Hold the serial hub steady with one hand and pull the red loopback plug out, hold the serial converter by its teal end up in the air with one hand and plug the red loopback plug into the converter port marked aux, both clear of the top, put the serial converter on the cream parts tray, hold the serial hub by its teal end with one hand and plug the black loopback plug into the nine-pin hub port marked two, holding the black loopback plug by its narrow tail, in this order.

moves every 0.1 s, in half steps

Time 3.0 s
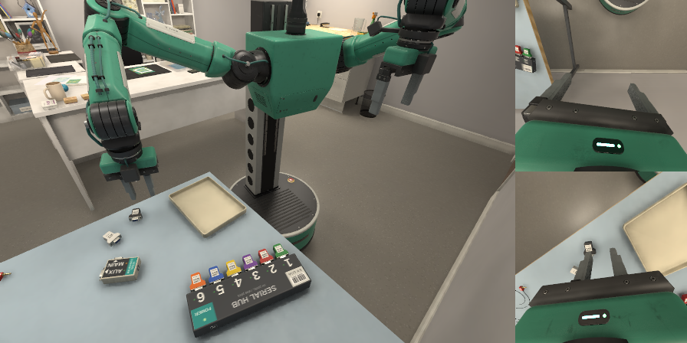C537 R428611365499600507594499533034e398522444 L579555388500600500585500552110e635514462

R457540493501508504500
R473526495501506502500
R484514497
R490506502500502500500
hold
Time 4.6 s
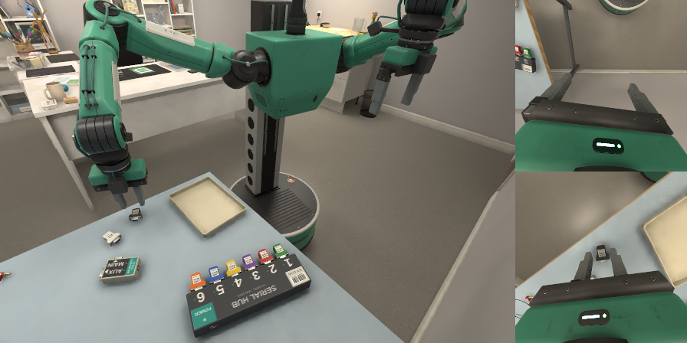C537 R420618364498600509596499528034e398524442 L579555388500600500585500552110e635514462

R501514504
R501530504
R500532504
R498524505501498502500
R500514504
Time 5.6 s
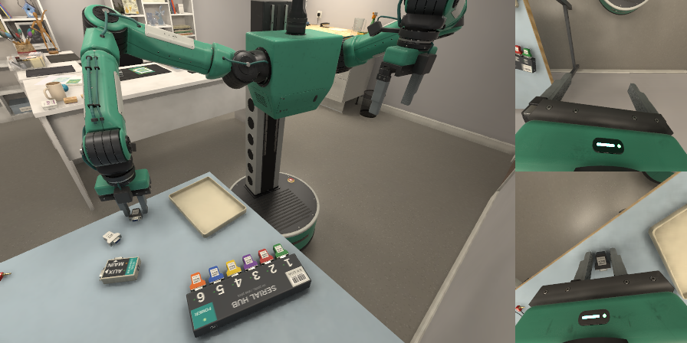C537 R420626365497600509596500529027e398527439 L579555388500600500585500552110e635514462

hold
hold
hold
hold
R501476502
R507454502498502501500
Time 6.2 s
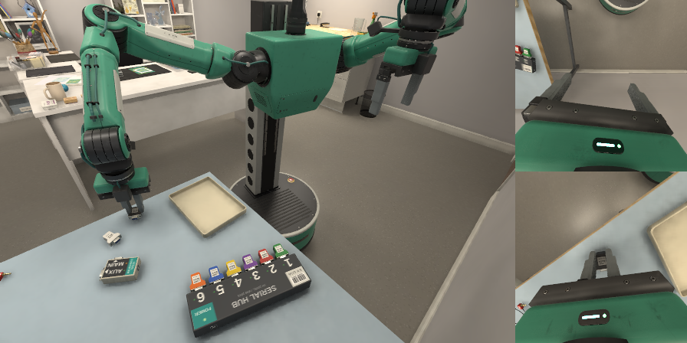C537 R420623365497600509596500529018e398526440 L579555387500600500585500552110e635514462

R537448503498514501500
R570456504500528500500e508494488
R596474500500538500500
R613492498500544500500
R617500499499546498500
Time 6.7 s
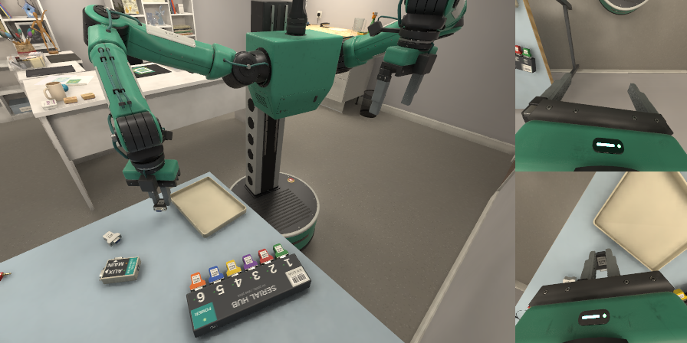C537 R444616364499600509600501498018e399526436 L580555388500600500585500552110e635514462

R617502499499548498500
R618500501499548498500
R617500499499546498500
R613502498499546498500
R606502498499544498500e532692439
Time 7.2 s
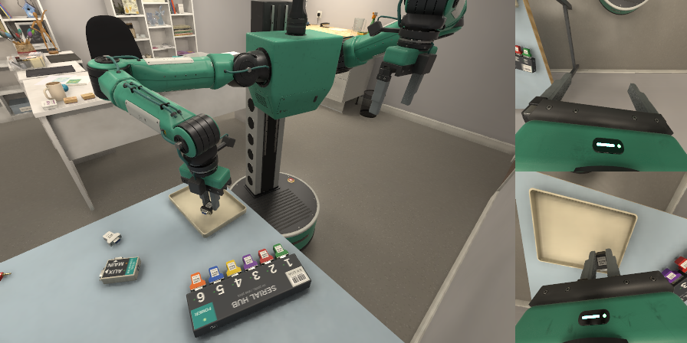C537 R475617363504600508589500455018e401553421 L580555388500600500585500552110e635514462

R604502499500544500500e560688437
R610500497500546500500
R602502498500540500500e578594441
R584502501498532501500e561548453
R552504502497522499500
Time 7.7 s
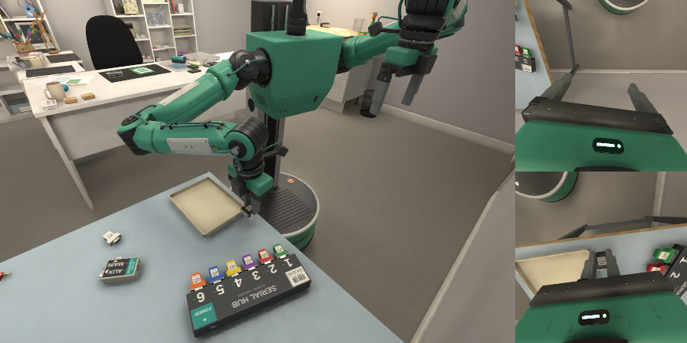C537 R501618362506600506568500427018e419586406 L580555388500600500585500552110e635514462

R524510502499510498500
R507512502
R503508501500502500500
R501502502
hold
hold
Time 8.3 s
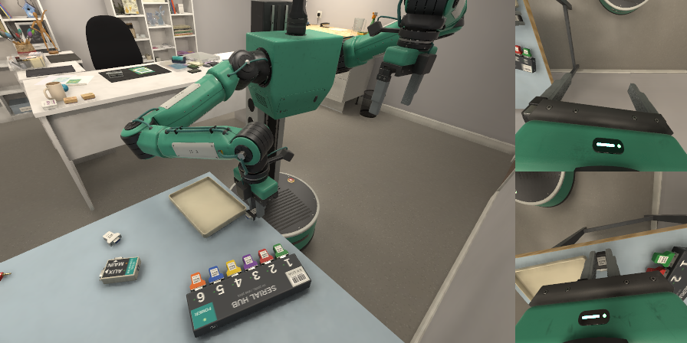C537 R503620362507600506566500425018e421589404 L580555388500600500585500552110e634514462

hold
hold
R501512504
R501524504
R501524502500498500500
R501516502
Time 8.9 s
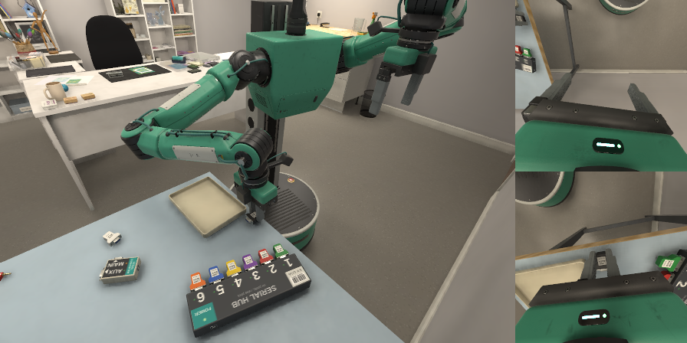C537 R503624362507600506566500425018e421590405 L579555388500600500585500552110e634514462

R501510502
R501506502
hold
R499500503500500500514
hold
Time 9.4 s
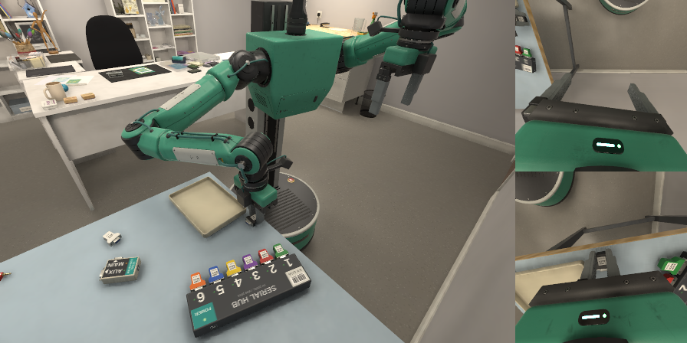C537 R503626362507600506566500425020e421590406 L580555388500600500585500552110e635514462

hold
hold
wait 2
R501474502500498500500 L492510495503490503460
R501454497500492500500 L483522483507476506460
R500460483498470501500e514484482 L474536471512462510460
